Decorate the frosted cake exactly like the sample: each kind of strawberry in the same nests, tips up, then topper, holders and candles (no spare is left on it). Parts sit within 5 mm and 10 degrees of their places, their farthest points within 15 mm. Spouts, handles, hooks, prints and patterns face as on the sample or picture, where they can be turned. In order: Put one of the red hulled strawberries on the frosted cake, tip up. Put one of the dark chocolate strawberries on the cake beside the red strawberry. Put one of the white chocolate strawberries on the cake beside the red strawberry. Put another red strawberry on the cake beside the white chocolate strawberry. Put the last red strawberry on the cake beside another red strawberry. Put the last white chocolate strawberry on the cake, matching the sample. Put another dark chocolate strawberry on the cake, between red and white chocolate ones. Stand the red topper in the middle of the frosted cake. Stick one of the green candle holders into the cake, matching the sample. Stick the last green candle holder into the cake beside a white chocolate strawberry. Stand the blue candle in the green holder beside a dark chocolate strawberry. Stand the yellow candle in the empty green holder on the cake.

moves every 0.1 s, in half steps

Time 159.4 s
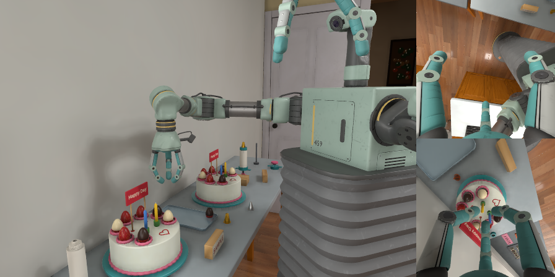C511 R468572451500600499507500400026t500479646i518511646m482510647e497522517 L540490361500600500470500595142t500582647i571459647m429459647e596461332

R602460539502500499500
R591476535
R569494526
R545506518
R522508509
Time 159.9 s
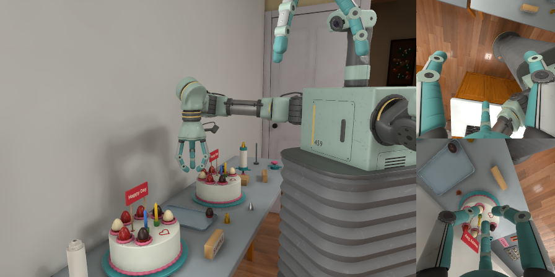C511 R488566459500600500506500400026t500479646i518511646m482510647e500521527 L540489361500600500470500595142t500582647i571459647m429459647e596461332

hold
hold
hold
hold
hold
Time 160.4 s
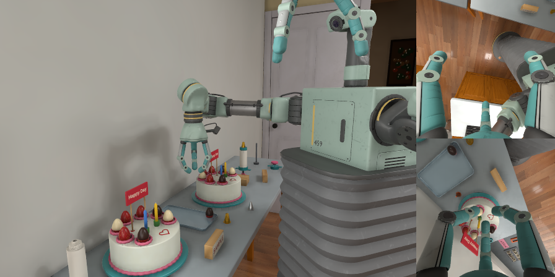C511 R489567459500600500507500400026t500479646i518511646m482510647e500522527 L540490361500600500470500595142t500582647i571459647m429459647e596461332

hold
hold
hold
hold
hold
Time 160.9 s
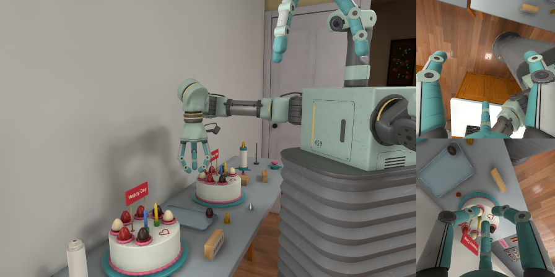C511 R489567459500600500507500400026t500479646i518511646m482510647e500522527 L540490361500600500470500595142t500582647i571459647m429459647e596461332

done
